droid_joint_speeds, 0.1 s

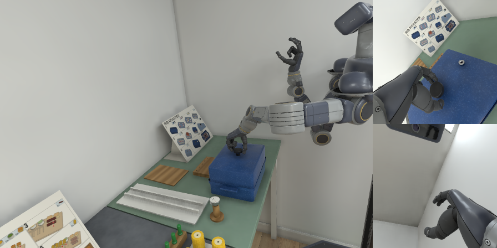R joints 3 18 -16 132 21 27 -14, 336 -153 631, 66 14 74, -70 -26 67, 67, tips 15 6 124, 23 88 126, 6 88 125, -10 40 66, -22 39 60. L joints 50 97 -103 107 64 -49 51, 508 152 181, 0 0 -100, -95 31 0, 50, tips 15 -14 124, 24 -79 126, 7 -80 126, -10 -40 66, -21 -39 59. Torso joints 686. Base. Camera 186 1110 694, 50 -80 -33, -86 -49 -13

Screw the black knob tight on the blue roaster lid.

[0.00, 0.00, 0.00, 0.00, 0.00, 0.00, 0.00, 0.30, 0.000, 0.000, 0.000, 0.000, 0.000, 0.000, 0.000, 0.000, 0.000, 0.000, 0.000, 0.000, 0.000, 0.000, 0.000, -0.56, -0.13, 0.11, 0.01, -0.54, -1.43, 1.99, 0.48, 0.000, 0.000, 0.000, 0.000, 0.000, 0.000, 0.000, 0.000, 0.000, 0.000, 0.000, 0.000, 0.000, 0.000, 0.000, 0.000, 0.000, 0.000, 0.00]
